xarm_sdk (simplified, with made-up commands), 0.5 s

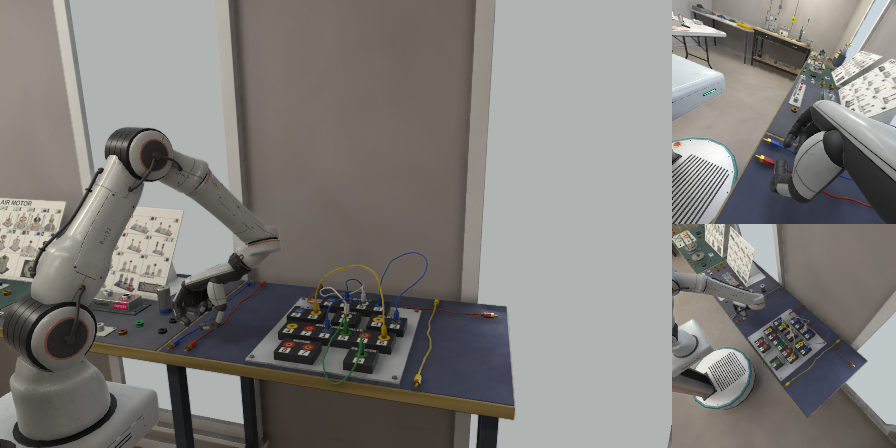R 458 -17 892, -33 11 -94, 0 99 12, 11, tips 25 43 155, 25 90 157, 9 62 105, -14 57 93, -30 55 85. Base. Camera -541 -717 1477, 92 28 -26, 29 -96 -2
arm.set_servo_cartesian([458.3, -16.9, 892.4, 172.8, -18.9, -177.7])
arm.set_gripper_position(71)
arm.move_thumb(24.5, 43.3, 155.0)
arm.move_index(24.5, 90.4, 156.8)
arm.move_middle(8.7, 61.5, 105.1)
arm.move_ring(-13.6, 56.5, 93.4)
arm.move_little(-30.0, 55.4, 84.5)
base.move(0.0, 0.0, 0.0)

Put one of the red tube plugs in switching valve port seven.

arm.set_servo_cartesian([443.6, -19.0, 875.6, 175.3, -19.4, -184.5])
arm.set_gripper_position(72)
arm.move_index(24.5, 90.2, 156.6)
arm.move_middle(8.6, 61.9, 105.5)
arm.move_ring(-13.6, 56.6, 93.3)
arm.move_little(-29.8, 55.3, 84.7)
base.move(-0.1, 0.0, 0.0)
